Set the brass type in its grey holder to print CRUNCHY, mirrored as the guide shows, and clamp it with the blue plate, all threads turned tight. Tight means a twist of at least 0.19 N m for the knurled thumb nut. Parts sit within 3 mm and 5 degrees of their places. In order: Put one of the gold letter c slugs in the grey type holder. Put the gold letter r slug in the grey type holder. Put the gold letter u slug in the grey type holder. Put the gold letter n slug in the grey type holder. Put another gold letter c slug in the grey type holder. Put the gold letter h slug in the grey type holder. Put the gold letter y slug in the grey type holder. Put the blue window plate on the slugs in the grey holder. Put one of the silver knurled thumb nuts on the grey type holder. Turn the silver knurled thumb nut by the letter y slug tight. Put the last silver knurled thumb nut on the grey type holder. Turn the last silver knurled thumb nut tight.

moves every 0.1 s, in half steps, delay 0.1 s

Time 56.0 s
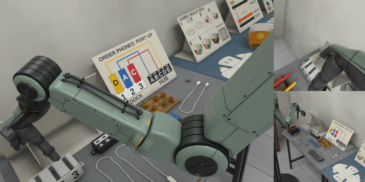C534 R418603349500600500408500540115t519487648i527625649m505626650r484626645e522585325

hold
Rm500498500
Ri497500500m500477498r500488501
Ri495500500m501448482r500451492
Ri493500499m502435455r502430465
Rm502452449r503439438
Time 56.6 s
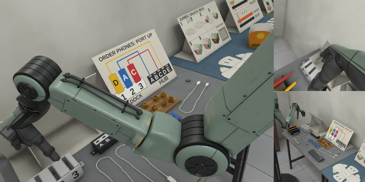C534 R418603349500600500408500540099t519487648i524624649m506587641r483593643e522585325

Rm502479463r504471444
Rm501495485
Rm501498492
Ri499500500m500500494
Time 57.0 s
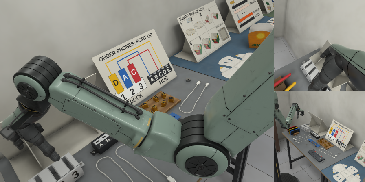C534 R418603349500600500408500540081t520487647i520621650m508553595r487548581e522585325

R507500505t500503501i500497500m500500496r500500499
R523500511500502500500t500507501i500494500
R547500525500504500500t500510501i500491500
R573500539500504500500t500511501i500491500
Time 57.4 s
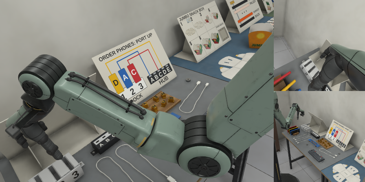C534 R421603350500600500409500541073t520492649i520615650m508553590r487548580e524586325

R592500550500506500500t500510500i500490500
R603500555500506500500t500511500i500489500
R607500558500506500500t500510500i500489500
R609500560500508500500t500510500i500489500
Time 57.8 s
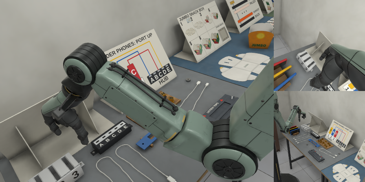C534 R442603362499600500411499545053t520505649i520602650m508552590r487548580e537592327

R609500558500508498500t500510500i500489500
R609502558500508498500t500509500i500489500
R609502560500508498500t500509500i500489500
R609500560500506498500t500510500i501489500
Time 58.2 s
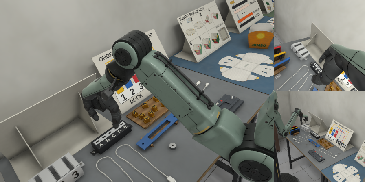C534 R462603373498600500413498549037t520516649i520590650m508552590r487548580e552597327

R609500558500506498500t500510500i500494500
R609500558502508498500t500510500i501494500
R609500560502508498500t500511500i500496500
R609502560500508498500t500503499i501493499m500500499r500500499
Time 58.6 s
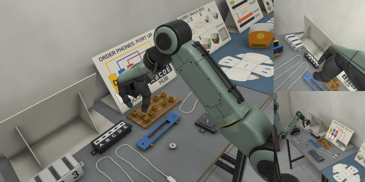C534 R489603387497600501416497554018t520529649i521580650m508552590r487548580e563599324

R607502558500508498500t501513497i502484496m500500497r500500497
R605500558500508498500t500502500i499500500m500501500r499500500
R603506557500508498500t500504499i500498499m500500501
R603516557502506498500t499497501i499509502r500500502
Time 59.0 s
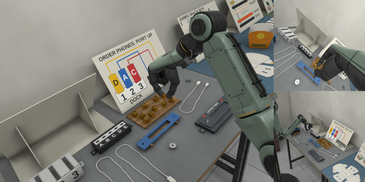C534 R513603400497600501419497559006t520537648i521571649m508553588r486548579e569599323

R605534558502506498500
R605556558500508498500
R597572554500508498500
R580578546
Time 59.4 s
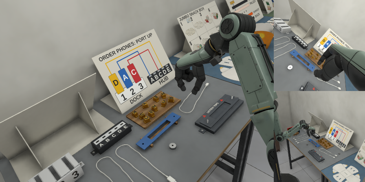C534 R535612412497600502422496563011t520535648i521577650m508553590r487548580e572599323

R558568531502504498500
R530548516
R511526508
R502512502
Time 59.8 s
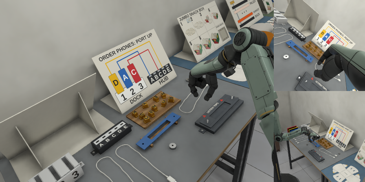C534 R545624418496600502424496565011t519535648i521577650m508553590r487548580e573599321

hold
R500500500
hold
B503500498
B514500491
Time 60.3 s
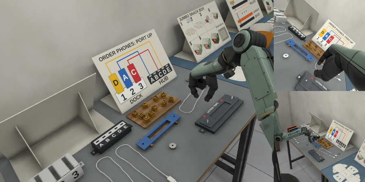C534 R546625418497600503424496565011t519535648i521577650m508553590r487548580e573599321

B528500482
B538499475
B541499472
B537499476
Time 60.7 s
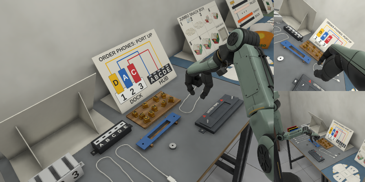C534 R543625423497600503426496567011t519535648i521577650m508553590r487548580e564599326

B526500484
B511500493
hold
hold
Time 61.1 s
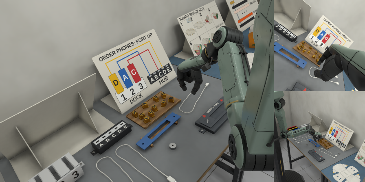C534 R537626433498600503431497572011t519535648i521577650m508553590r487548580e555599332

hold
hold
hold
hold
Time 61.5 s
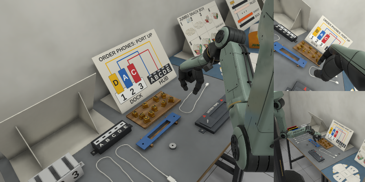C534 R538625432498600503431496572011t519535648i521577650m508553590r487548580e555599332

hold
R494500499500508502500
R482500499498520502500
R468500495498536502500
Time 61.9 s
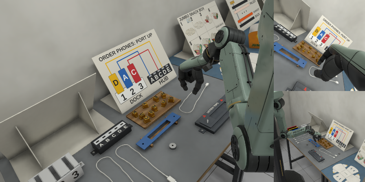C534 R537625432497600503432496573011t519535648i521577650m508553590r487548580e555599332

R460500494497550504500
R456498494499554506500
R458498494499552506500
R458500494499550506500
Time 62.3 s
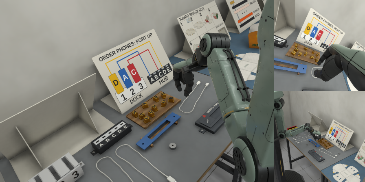C534 R530625431496600501456497590011t519535648i521577650m508553590r487548580e555600324

R458500496499550506500
R460500494501550506500
R460500494501548506500
R458500494501548506500
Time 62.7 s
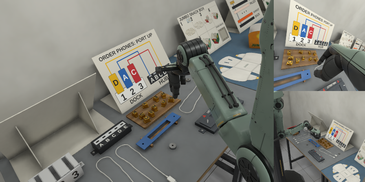C534 R520625430492600504498496600011t519535648i521577650m508553590r487548580e556599321

R456500494501552506500
R456504494501552506500
R454512495501554506500
R454520493501556506500
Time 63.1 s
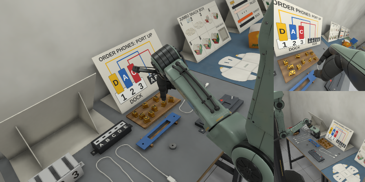C534 R512625429490599508532496595011t519535648i521577650m508553590r487548580e554600326

R452534493501556506500
R451550493503556505500
R452562493503556505500
R456570494503550505500
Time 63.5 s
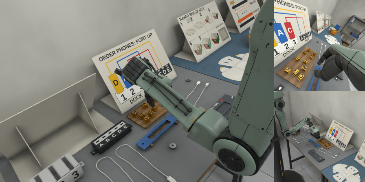C534 R500633427490598515572496569011t519535648i521577650m508553590r487548580e546599335

R464570495502542502500
R478552497502526502500
R490532499500512502500
R498514500
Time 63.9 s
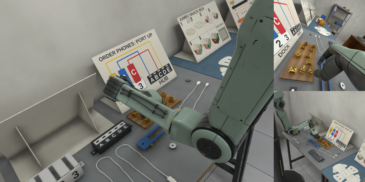C534 R493647426494598521590496544011t519535648i521577650m508553590r487548580e536597341

hold
R500500498
R500500498500500500500
R500500500
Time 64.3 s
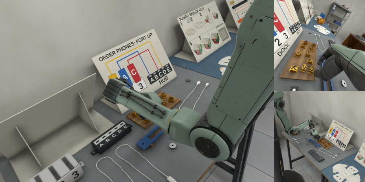C534 R493649426494598520590497543011t519535648i521577650m508553590r487548580e535596342

R495502505500498500500
R492504511
R490512515500496500500
R488518516
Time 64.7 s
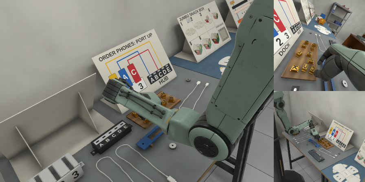C534 R492649427494598520590497543011t519535648i521577650m508553590r487548580e535596343

R490522511502496500500
R497522504
R502518500500500500500
R500510500
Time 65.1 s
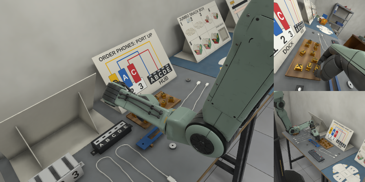C534 R490654430494598520589496546011t519535648i521577650m508553590r487548580e533596344

hold
hold
hold
Rt500502500i500499500
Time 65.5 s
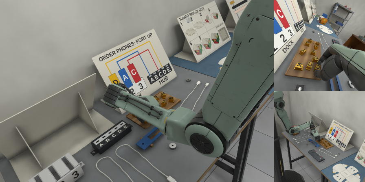C534 R490655430493598520589497545011t519535649i521577650m508553590r487548580e533596344

Rt500505500i500495500
Rt500505500
Rt500502500i500495500
Rt500503499i500497499r500500499
Rt501507498i501493498m500500497r500500497
Rt501511497i502490497m500499496r500500496
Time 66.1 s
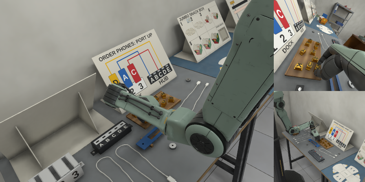C534 R490655430493598520589496545008t519537649i521575651m508552590r487548580e533596344

hold
Rt501511497i502490497m500500496r500500496
Rm500500496
Rm500500496r500500497
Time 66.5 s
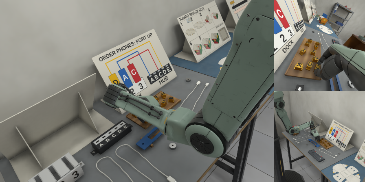C534 R490655430494598520589496545006t519538648i522574650m508552584r487549575e533596344

R500498500i501490497m500500496r500501497
R500488500
R500476500m500500496r500501497
R502462500
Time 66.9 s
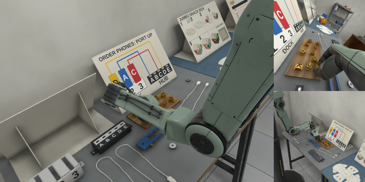C534 R490654430493598520589497545006t519538648i521574650m508552580r487550571e533596344

R506454501500496500500m500501497r500501497
R524464503500486502500
R548482507498474502500
R573494513498460502500m500501499r500501499
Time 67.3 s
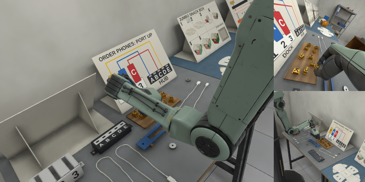C534 R493646430491598519585498552006t519538648i521574650m508553577r487551568e536597342

R591498515497450504500
R591500513499448504500
R581500512500454502500
R573500513500458500500
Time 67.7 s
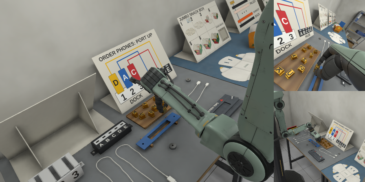C534 R512646433483598512561501579007t519538648i521574650m508554576r487551567e552599330

R567500512500460502500
R565500511500462502500
R563498511500464500500
R563500511500466500500
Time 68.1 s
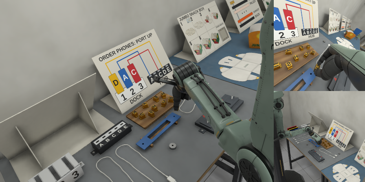C534 R524646435480598505538503592007t519538648i521574650m508554576r487551567e556599321

R561500511498466500500
R561500511498464500500
R561498511498464500500
R563500511498466500500
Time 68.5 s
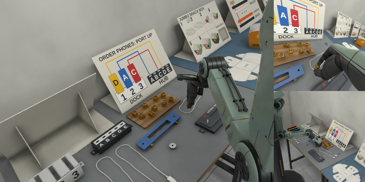C534 R540646437479598498508504600007t519538648i521574650m508554576r487551567e555600322

R567500512498462498500
R571500512498458498500
R575498515496456497500
R581498516496452497500
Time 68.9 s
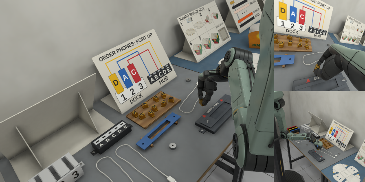C534 R555646440481598490479506598007t519538648i521574650m508554576r487551567e556599332

R590498517496446497500
R589500515494448497500
R577498513494454497500
R555500510496466497500
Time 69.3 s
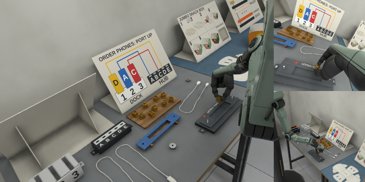C534 R572646442487598483447508585007t519538648i521574650m508554576r487551567e565596351

R527502506498482498500
R508504499
R502502498
R500502500500500498500
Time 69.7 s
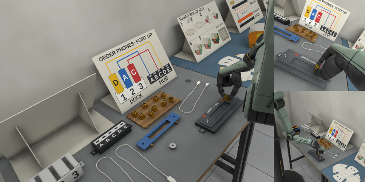C534 R580646444491597479434510575007t519538648i521574650m508554576r487551567e571593359

hold
hold
R500506500
R500512500
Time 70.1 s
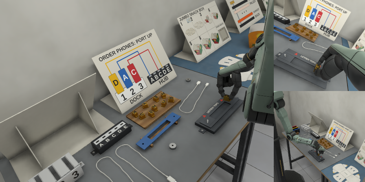C534 R580647444492598479434510575007t519538648i521574650m508554576r487551567e571593359

R500516500
R500518502
R500516502
R500512500
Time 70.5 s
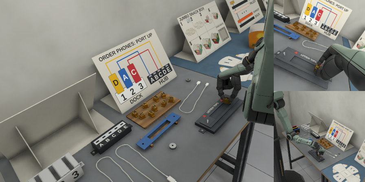C534 R580651444492597479434510575007t519538648i521574650m508554576r487551567e571593359

R500508500
R500504500t502511497
R498502502500498500500
R498500502502498502500
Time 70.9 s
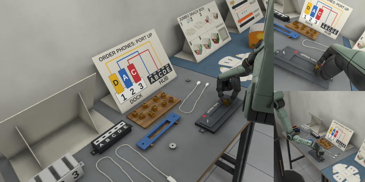C534 R580652444492597479434510575007t519538648i521574650m508554576r487551567e571593359

R500502500505500507500
R503504496511500510500
R505504495512500512500
R507504497512502512500
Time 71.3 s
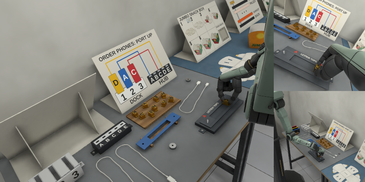C534 R580653444487598484433503574007t520538648i521574650m508554576r487551567e571593358

R504504499
R504504501504500503500
hold
hold
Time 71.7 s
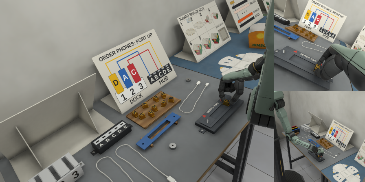C534 R581654444482598489433496575007t520538648i521574650m508554576r487551567e572593356

R500500500
hold
Rt501508498i501493498
Rt500503499i500498499
R498500498t500499500i500501500
hold
R500496500t500499500
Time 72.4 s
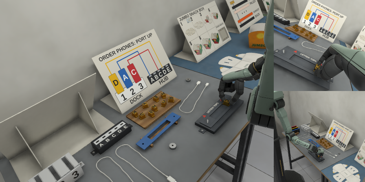C534 R581654444482598489433496575008t520537649i521575650m508554576r487551567e572593356

R500486500t500499500i500501500
R500476500
R496474499500504500500
R490476501500512500500m500498504r500498505
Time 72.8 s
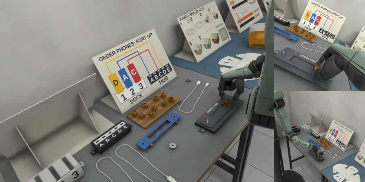C534 R581651444482598489434496575010t520536649i521576650m508554576r487551567e572593356

R477486503500526502500i499501500m500499505r500497508
R465496507500542502500m500499509r500498509
R454500508500554500500m500501506r500499507
R450500507500560500500m500500504
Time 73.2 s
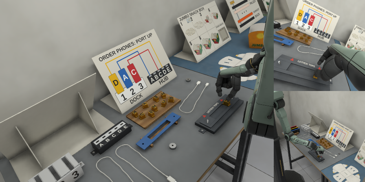C534 R576648445480598492449496586010t520536649i521577650m508552581r487549575e567596349

R450500507500558500500m500500503r500500503
R454500508500554500500m500500503
R458500508502552498500
R463500507502548498500m499500503
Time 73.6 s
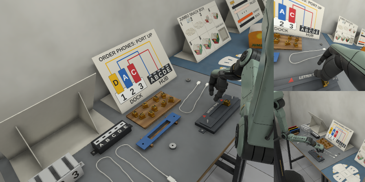C534 R565647447479598500490498599010t520535649i520577650m508552587r487548579e558599336

R463500505502542500500
R465500505500540500500m500500502
R465500507500542500500
R465500507502542500500
